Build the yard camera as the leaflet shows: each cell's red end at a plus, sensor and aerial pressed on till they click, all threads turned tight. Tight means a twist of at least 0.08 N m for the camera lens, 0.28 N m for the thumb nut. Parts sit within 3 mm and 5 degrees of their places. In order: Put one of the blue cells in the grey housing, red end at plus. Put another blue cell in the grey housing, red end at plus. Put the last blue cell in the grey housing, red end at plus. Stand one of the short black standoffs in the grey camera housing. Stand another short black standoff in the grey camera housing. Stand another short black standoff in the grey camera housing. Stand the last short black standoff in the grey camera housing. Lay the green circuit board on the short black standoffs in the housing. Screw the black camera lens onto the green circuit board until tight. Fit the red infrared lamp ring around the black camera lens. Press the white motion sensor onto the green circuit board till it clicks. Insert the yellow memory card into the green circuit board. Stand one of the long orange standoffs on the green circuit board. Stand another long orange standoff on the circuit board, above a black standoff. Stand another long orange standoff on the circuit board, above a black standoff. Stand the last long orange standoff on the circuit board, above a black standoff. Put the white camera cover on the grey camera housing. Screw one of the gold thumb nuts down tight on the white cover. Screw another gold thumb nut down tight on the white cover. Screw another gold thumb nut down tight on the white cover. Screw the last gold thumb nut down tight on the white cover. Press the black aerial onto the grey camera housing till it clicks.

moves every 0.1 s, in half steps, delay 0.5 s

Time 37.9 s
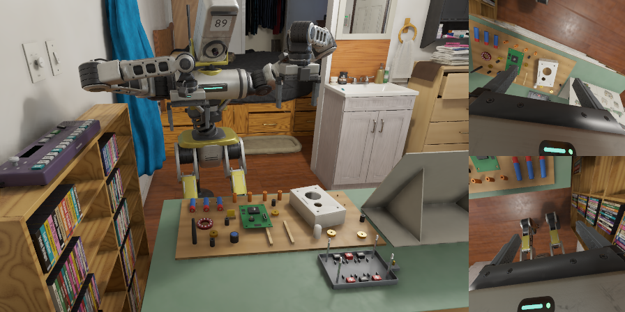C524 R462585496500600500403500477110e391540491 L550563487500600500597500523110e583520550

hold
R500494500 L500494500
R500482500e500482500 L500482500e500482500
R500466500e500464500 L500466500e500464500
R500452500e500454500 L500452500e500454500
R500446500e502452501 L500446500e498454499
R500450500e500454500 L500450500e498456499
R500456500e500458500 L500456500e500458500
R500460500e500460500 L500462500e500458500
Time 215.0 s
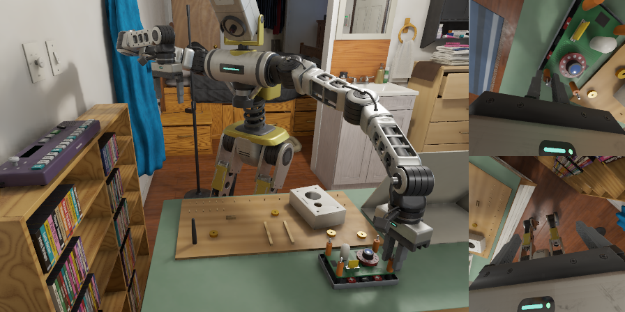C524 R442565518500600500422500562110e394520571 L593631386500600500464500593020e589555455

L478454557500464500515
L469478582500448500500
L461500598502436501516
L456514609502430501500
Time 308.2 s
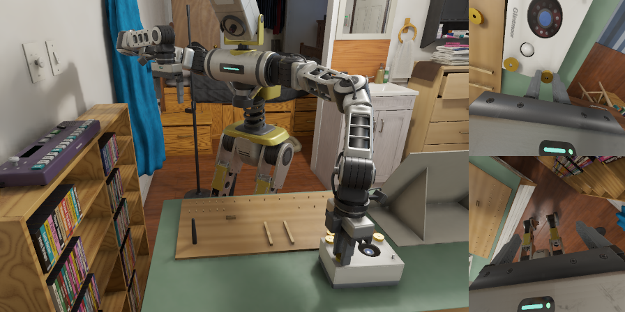C524 R442565518500600500422500562110e394520571 L562626384500600500520500402022e579546449

L500502500500614500500
L500502500500614500500
L500502500500614500500
L500502500500614500500
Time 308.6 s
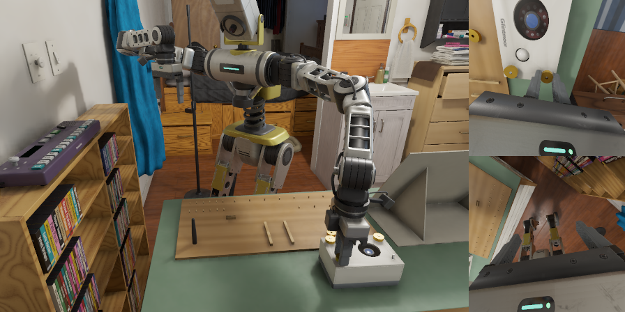C524 R442565518500600500422500562110e394520571 L562626384500600500478500403022e580546449

L500502500500614500500e500496500
L500502500500614500500
L500502500500612500500
L500502500500612500500
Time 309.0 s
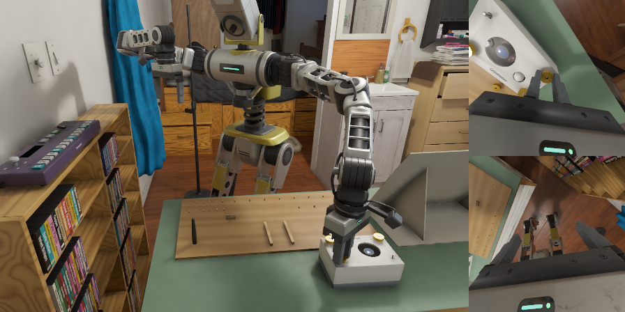C524 R442565518500600500422500562110e394520571 L562626384500600500412500452022e580547449

L502502501501614498500
L502502501501614498500
L502502501500614500500
L502502501500614500500
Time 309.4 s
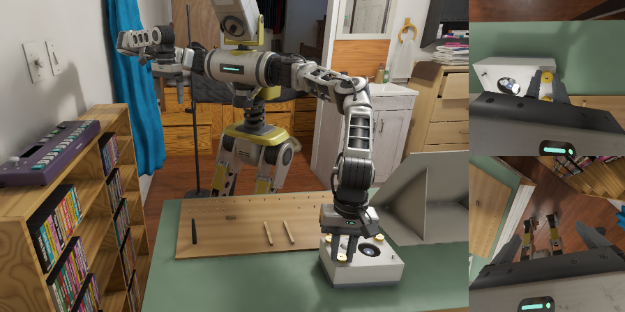C524 R442565518500600500422500562110e394520571 L562626384500600500406500533022e580547449

L502502501501612498500
L500502500501612498500
L501502498501614498500e496498500
L503502499500614500500
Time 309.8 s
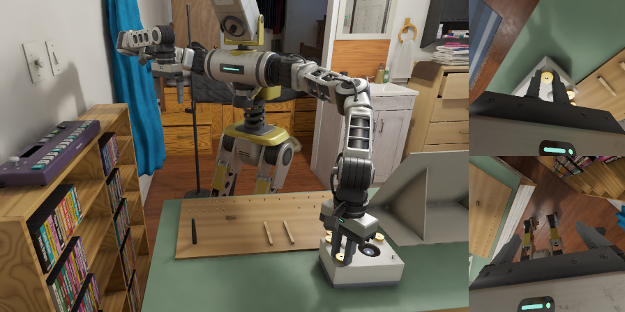C524 R442565518500600500422500562110e394520571 L562626384500600500462500592022e581548450

L503502499500614500500
L501502498501610498500
L501502498501590498500
L501502498500566500500
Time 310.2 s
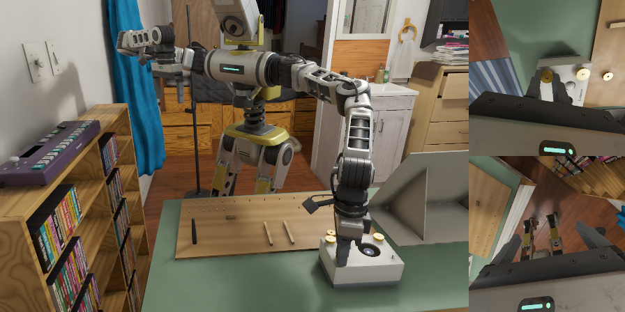C524 R442565518500600500422500562110e394520571 L562626384500600499543500590022e581548450

L501502498500538500500
L501502498500518500510
L501502498500506500507
hold
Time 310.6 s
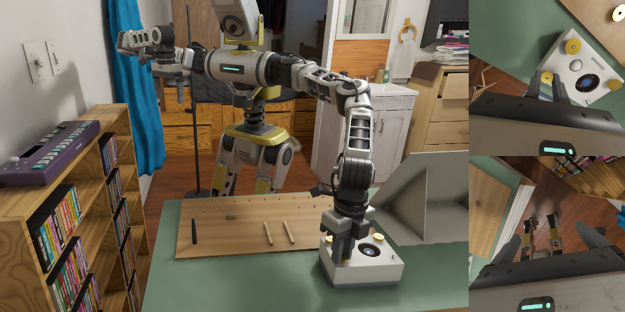C524 R442565518500600500422500562110e394520571 L562626384500600500595500531022e581548450

hold
hold
hold
L499498502500452500500
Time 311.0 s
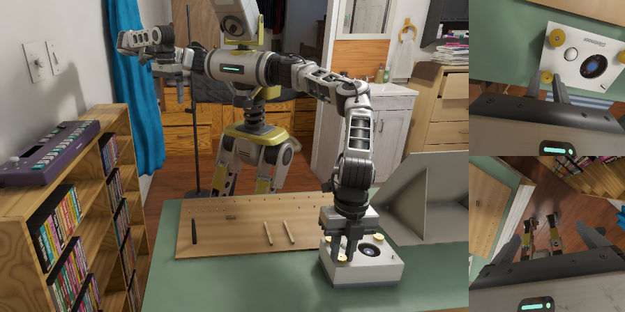C524 R442565518500600500422500562110e394520571 L563626384500600500600500506031e581549450

L499498502500404500500
L500498500500384500500
L501500498500382500500e495492497
L500500500500382500500
L500498500500382500500
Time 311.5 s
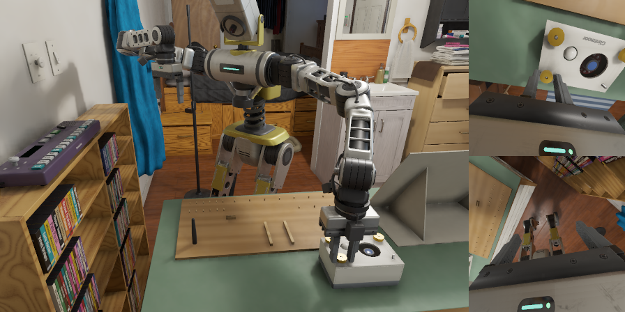C524 R442565518500600500422500562110e394520571 L563626383500600500600500510029e581549450

L500500500500382500500
L500500500500382500500
L500500500500382500500
L500500500500382500500
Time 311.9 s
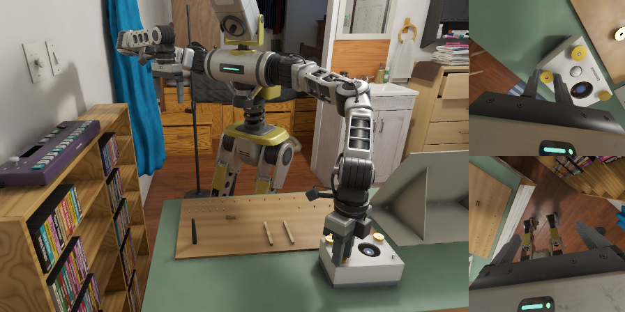C524 R442565518500600500422500562110e394520571 L563626383500600500558500581029e580547450

L500500500500382500500
L500500500500382500500
L500500500500382500500
L500500500500382500500e498492499
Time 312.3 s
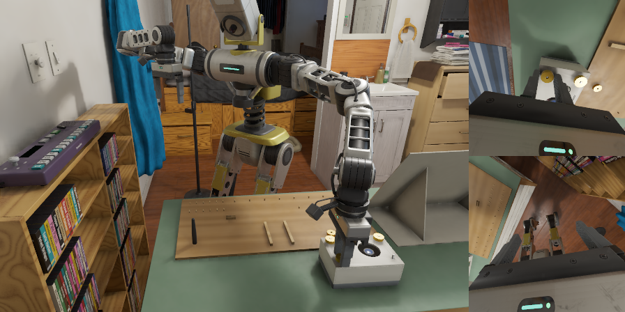C524 R442565518500600500422500562110e394520571 L562626384500600500475500597029e580547450

L500500500500382500500
L500500500500382500500
L500500500500382500500
L500500500500382500500
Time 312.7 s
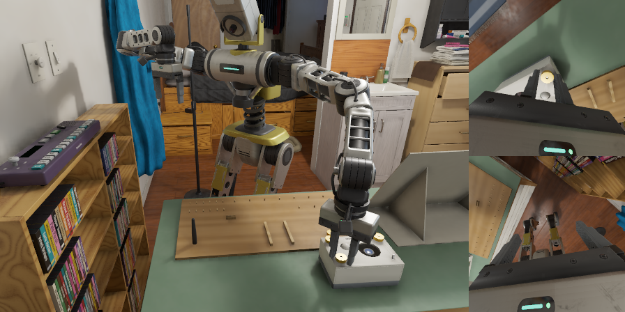C524 R442565518500600500422500562110e394520571 L562626384500600500410500543029e580548450

L500500500500382500500
L500500500501382498500
L500500500501382498500
L499500502500382500500e498494496
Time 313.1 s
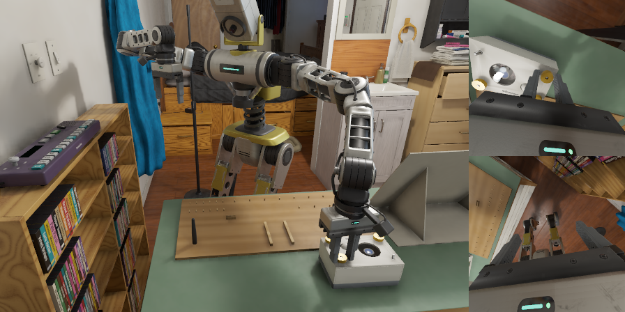C524 R442565518500600500422500562110e394520571 L563626384500600500409500458029e580546449

L500500500500382500500
L500500500500386500500
L500502500500406500500
L500500500500432500500
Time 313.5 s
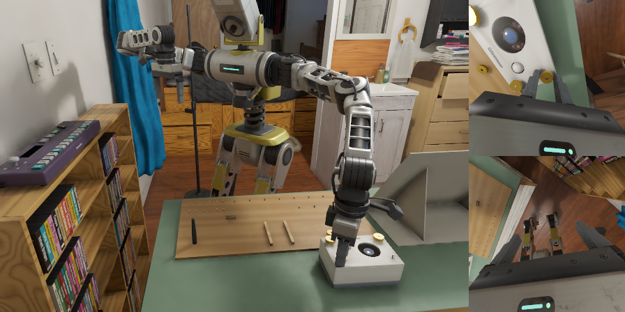C524 R442565518500600500422500562110e394520571 L562626383500600500474500404029e580546449

L500498500500460500500
L500500500500480500492
hold
hold
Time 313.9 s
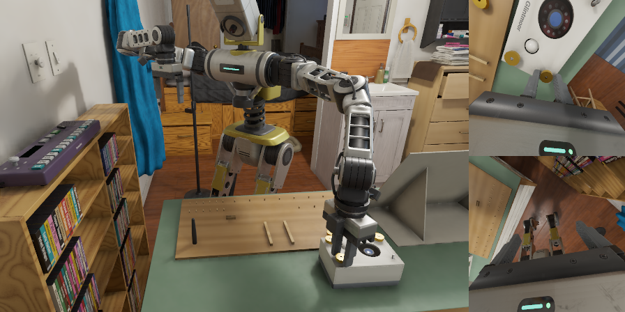C524 R442565518500600500422500562110e394520571 L562626384500600500554500416029e579546449

hold
L502500501500508500500
L502500501500548500500
L500500500500592500500
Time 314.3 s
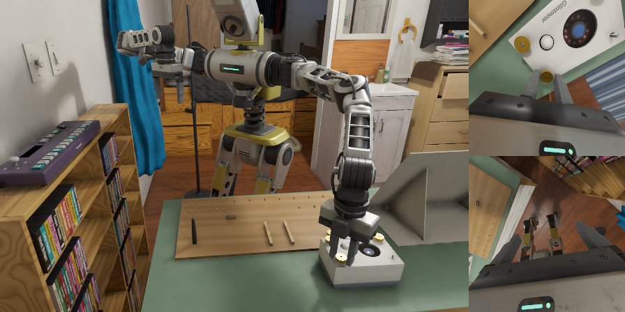C524 R442565518500600500422500562110e394520571 L562626383500600500575500434022e579545449

L500500500500614500500
L500500500500618500500
L502500501500618500500e500496500
L502500501500618500500
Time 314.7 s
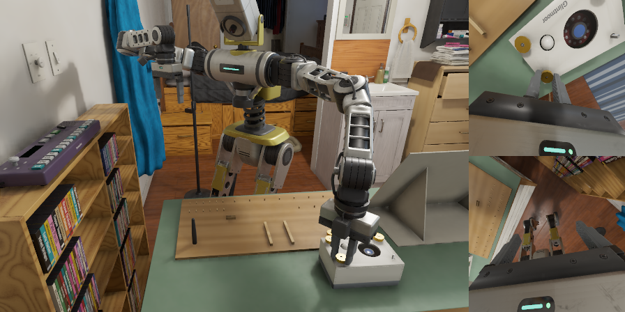C524 R442565518500600500422500562110e394520571 L562626383500600500570500429023e580546449

L500500500498620499500
L500500500500618500500
L500500500500618500500
L500500500500618500500
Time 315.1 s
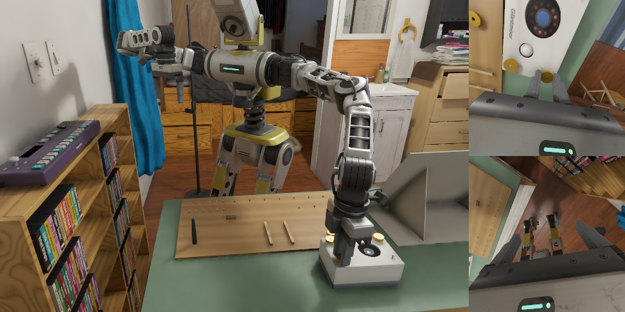C524 R442565518500600500422500562110e394520571 L562626384500600500495500400023e580546449

L500500500500618500500
L500500500500618500500
L500500500500618500500
L500500500500618500500
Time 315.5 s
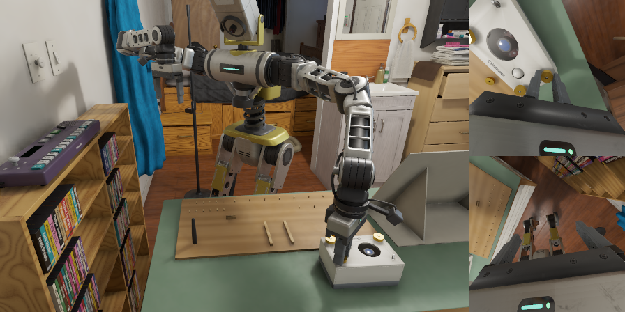C524 R442565518500600500422500562110e394520571 L562626384500600500420500439023e580547449

L500500500500618500500e498494499
L500500500500618500500
L500500500500618500500
L500500500500618500500
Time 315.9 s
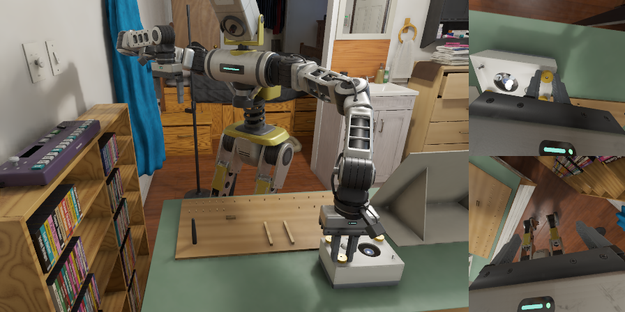C524 R442565518500600500422500562110e394520571 L562626384500600500402500522023e580547450

L500500500500618500500
L500500500500618500500
L500500500500618500500
L500500500500620500500
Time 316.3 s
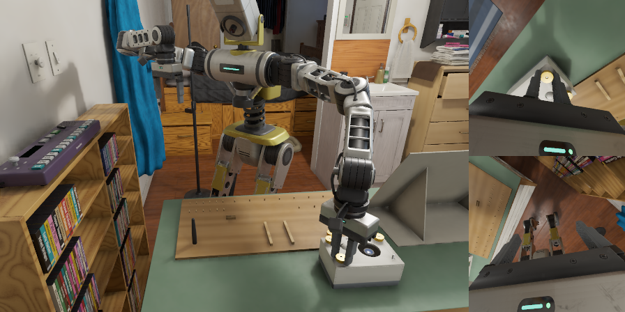C524 R442565518500600500422500562110e394520571 L562626384500600500454500589023e580547449

L500500500500620500500
L500500500500614500500
L500500500500592500500
L500500500500568500500
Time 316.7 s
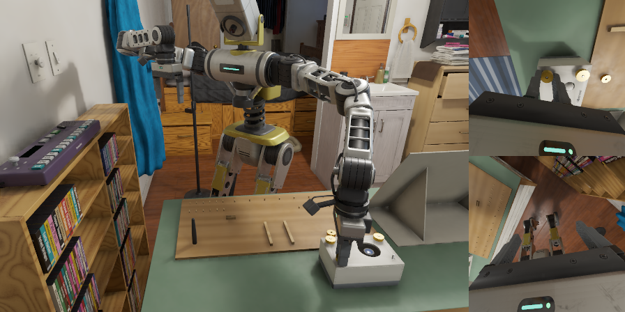C524 R442565518500600500422500562110e394520571 L562626384500600500539500592023e581548450

L500500500501542498500
L500500500501520498507
L500500500500506500500
hold
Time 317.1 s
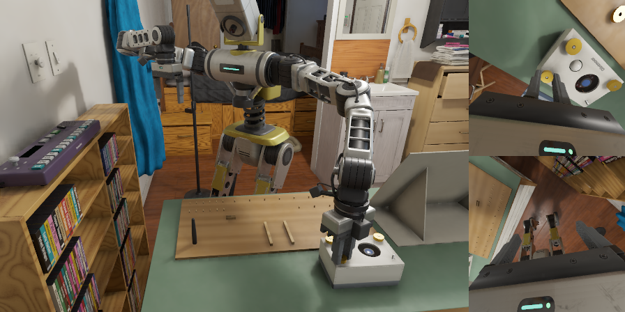C524 R442565518500600500422500562110e394520571 L562626383500600500595500532023e581549450

hold
hold
hold
L500500500500452500500
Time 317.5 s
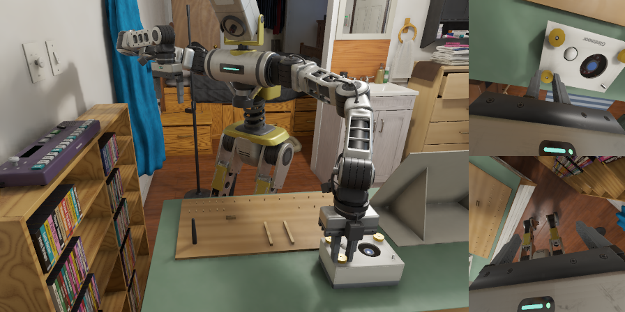C524 R442565518500600500422500562110e394520571 L562626383500600500600500506030e581549450

L500500500500404500500e497490498
L500500500500384500500
L500498500500382500500
L500500500500382500500
L500500500500382500500
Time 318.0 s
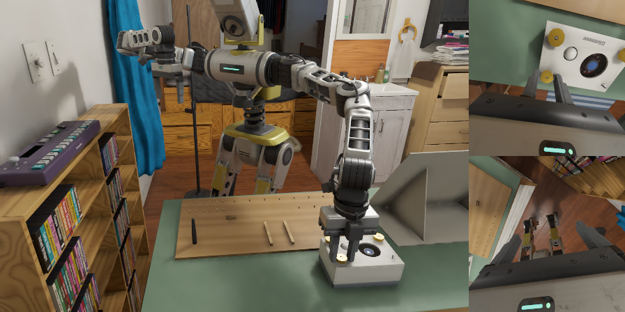C524 R442565518500600500422500562110e394520571 L562626383500600500598500519030e581549450

L500500500500382500500
L500500500500382500500
L500500500498382499500
L500500500498382499500
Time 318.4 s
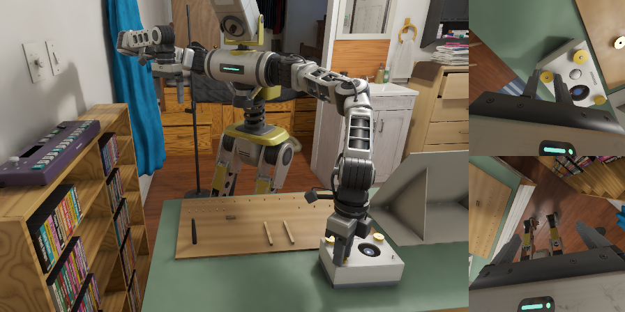C524 R442565518500600500422500562110e394520571 L563626384500600500549500587030e580548450

L500500500500382500500
L500500500500382500500
L500500500500382500500e497492498
L500500500500382500500
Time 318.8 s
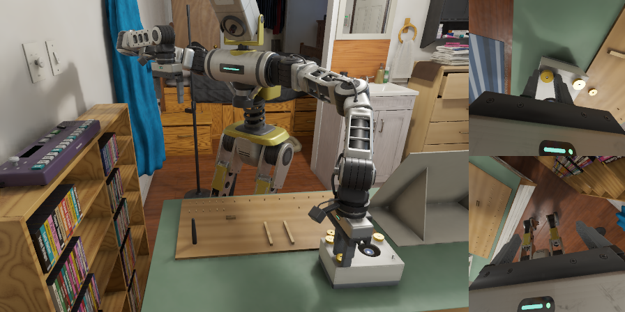C524 R442565518500600500422500562110e394520571 L562626384500600500465500594030e580548450

L500500500498382499500
L500500500498382499500
L500500500500382500500
L500500500500382500500
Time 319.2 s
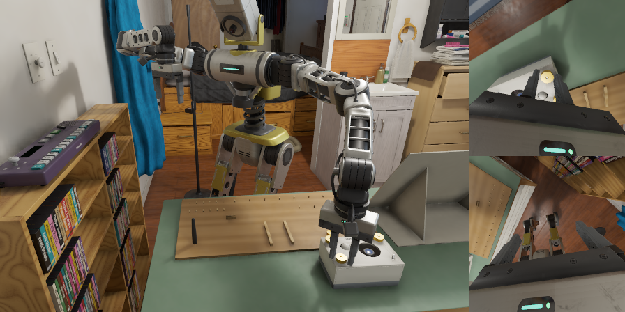C524 R442565518500600500422500562110e394520571 L563626384500600500406500533030e580547449

L500500500500382500500
L500500500500382500500
L500500500500382500500
L500500500500382500500e498494499
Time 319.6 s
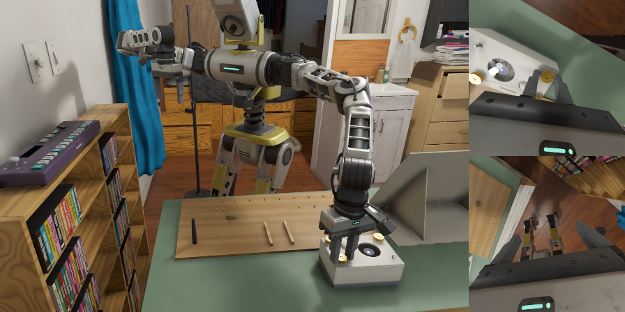C524 R442565518500600500422500562110e394520571 L563626384500600500414500449030e580547449

L498500499498382499500
L497500501500386500500
L499500502500406500500
L502500501500432500500
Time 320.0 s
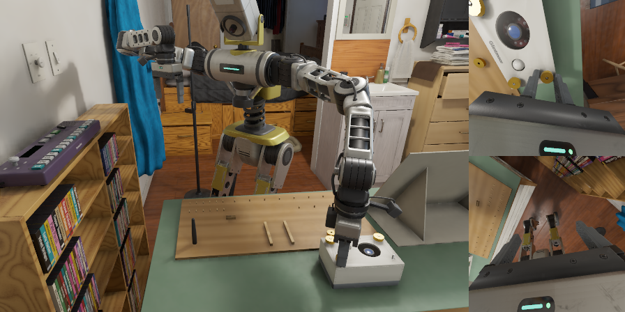C524 R442565518500600500422500562110e394520571 L563626384500600500484500401030e580547449

L502500501500460500500
L500500500500480500492
L500500500
hold
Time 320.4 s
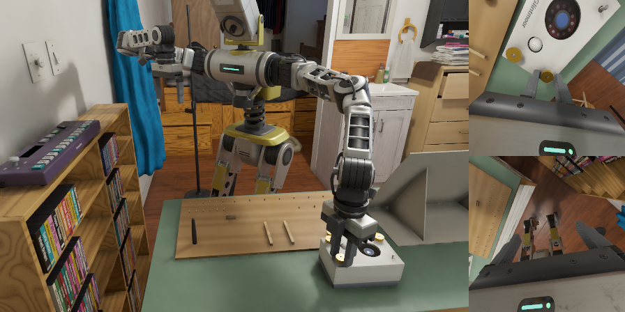C524 R442565518500600500422500562110e394520571 L562626384500600500560500420030e579546449

hold
L500500500500508500500
L500500500500548500500
L500500500500592500500
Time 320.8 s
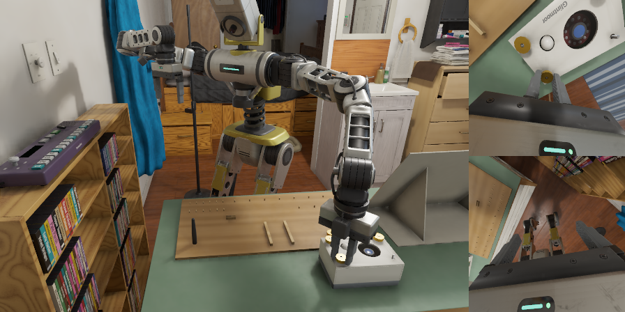C524 R442565518500600500422500562110e394520571 L562626384500600500575500434023e580546449

L500500500500614500500
L500500500500618500500e498500496
L500500500500618500500
L500500500500618500500
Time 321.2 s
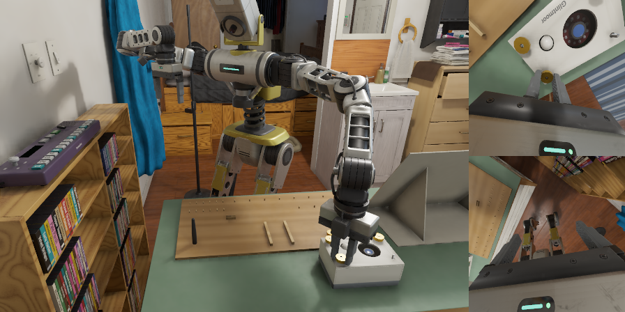C524 R442565518500600500422500562110e394520571 L562626384500600500564500423023e580546449

L500500500500618500500
L500500500500618500500
L500500500500618500500
L500500500500620500500
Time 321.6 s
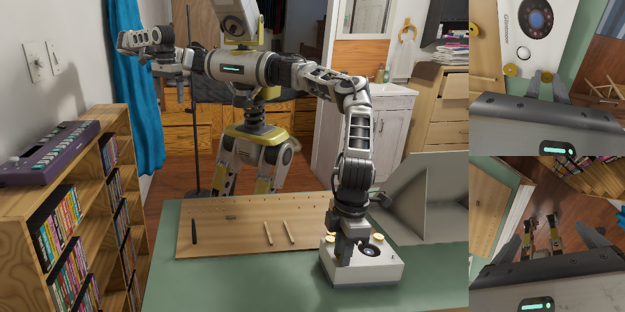C524 R442565518500600500422500562110e394520571 L562626384500600500485500401023e580546449

L500500500500620500500
L500500500500618500500e498498499
L502500501500618500500
L502500501500618500500
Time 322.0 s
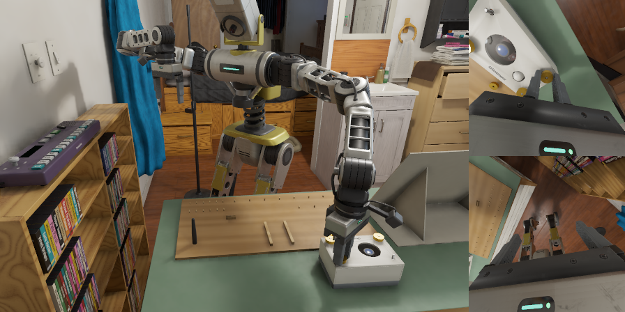C524 R442565518500600500422500562110e394520571 L562626383500600500414500448023e580547449

L502500501500618500500
L502500501500618500500
L502500501500618500500
L502500501500618500500
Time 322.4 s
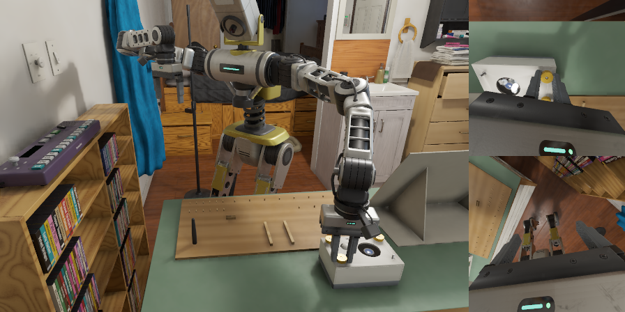C524 R442565518500600500422500562110e394520571 L562626383500600500406500533023e580547449

L502500501500618500500
L502500501500618500500e500498500
L502500501500618500500
L500500500500618500500
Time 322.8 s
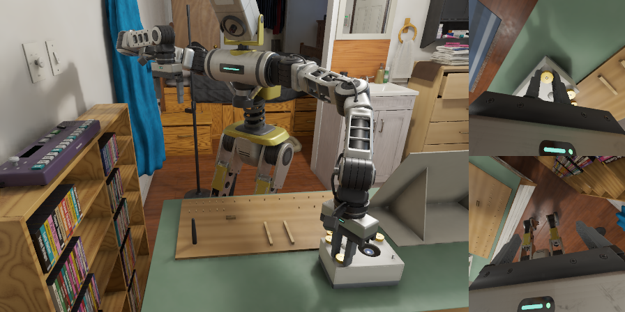C524 R442565518500600500422500562110e394520571 L562626384500600500465500594023e580548450

L500500500500618500500
L500500500498614499500
L500500500500594500500
L500500500500568500500
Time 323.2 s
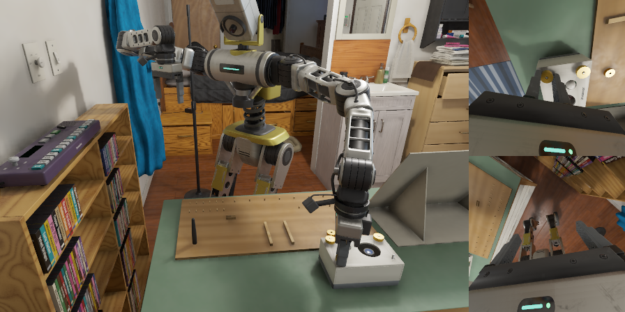C524 R442565518500600500422500562110e394520571 L562626384500600500549500587023e580548450

L500500500500540500500
L500500500500520500507
hold
hold
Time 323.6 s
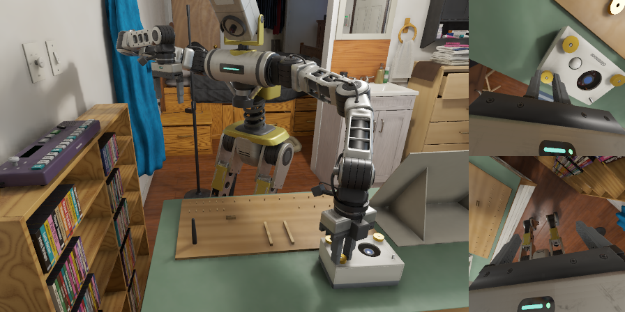C524 R442565518500600500422500562110e394520571 L562626384500600500597500525023e581549450

L500500500
hold
hold
L500500500500452500500
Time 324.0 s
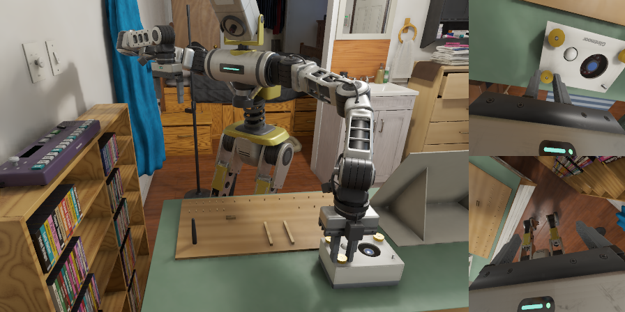C524 R442565518500600500422500562110e394520571 L562626384500600500600500505030e581549450

L500500500500404500500e498492499
L500500500500384500500
L498500499500382500500
L500500500500382500500
L500500500500382500500
L500500500500382500500
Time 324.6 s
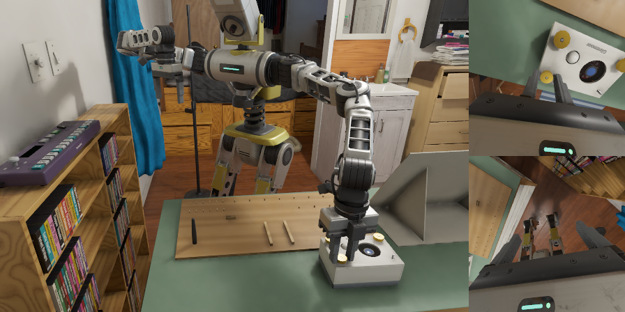C524 R442565518500600500422500562110e394520571 L563626384500600500592500539030e581548450

L500500500500382500500
L500500500500382500500
L500500500500382500500
L500500500500382500500e498494499
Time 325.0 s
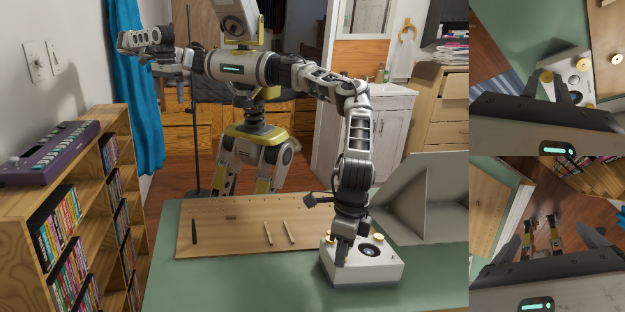C524 R442565518500600500422500562110e394520571 L563626384500600500529500596030e580548450

L500500500500382500500
L500500500498382499500
L500500500500382500500
L500500500500382500500
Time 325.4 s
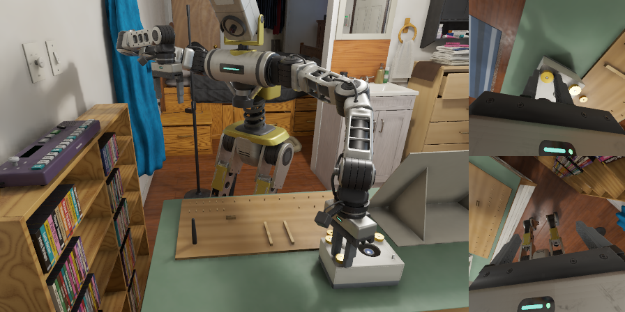C524 R442565518500600500422500562110e394520571 L563626384500600500445500584030e580548450

L500500500500382500500
L500500500500382500500e497490498
L500500500500382500500
L498498499500382500500
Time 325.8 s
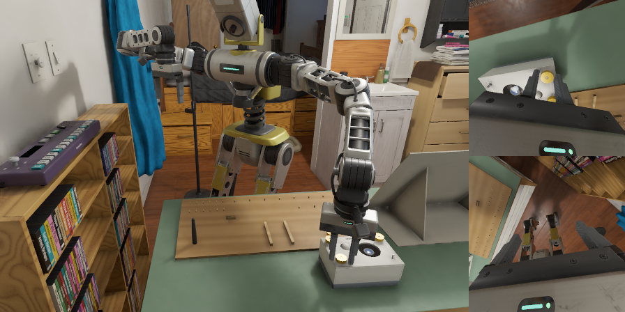C524 R442565518500600500422500562110e394520571 L562626384500600500403500523030e580547449

L500500500500382500500
L500500500500382500500
L500500500500382500500
L500500500500382500500
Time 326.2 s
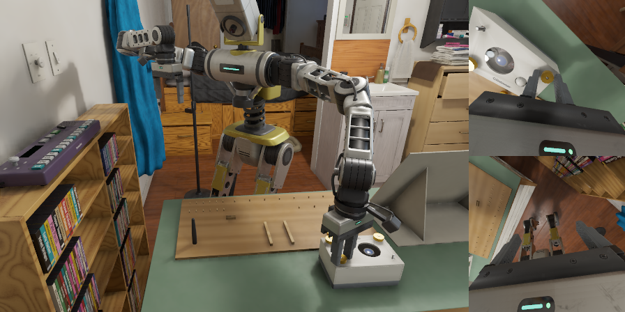C524 R442565518500600500422500562110e394520571 L562626383500600500427500431030e580546449

L500500500500386500500
L500500500500406500500
L500500500500432500500
L500500500500460500500
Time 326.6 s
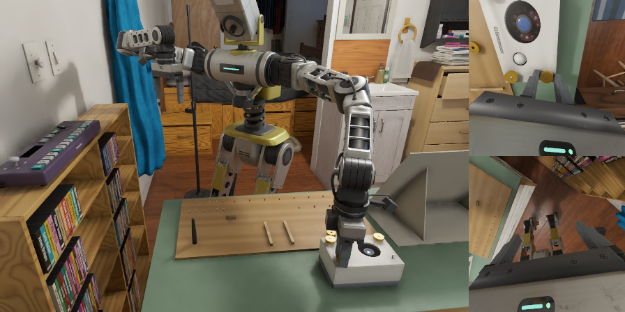C524 R442565518500600500422500562110e394520571 L562626384500600500506500400030e580546449

L500500500500482500492
L500500500500494500500
hold
L502500501500500500497
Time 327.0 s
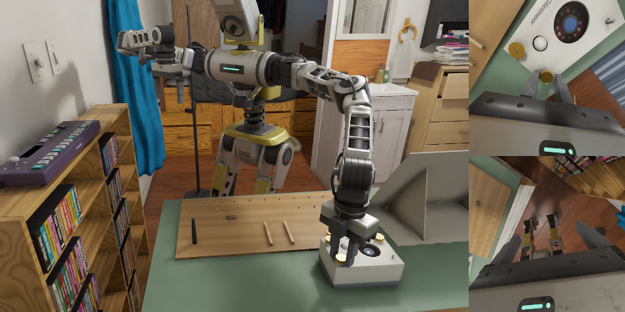C524 R442565518500600500422500562110e394520571 L562626383500600500568500427030e579546449

hold
L502500501500500500496
L500500500500508500508
L500500500500548500500
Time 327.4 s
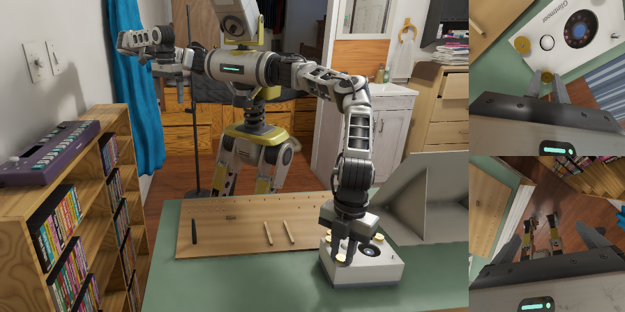C524 R442565518500600500422500562110e394520571 L562626383500600500574500433023e579546449

L500500500500592500500
L502500501500614500500
L502500501501618498500e498498499
L502500501501618498500
L500500500500618500500
L500500500500618500500
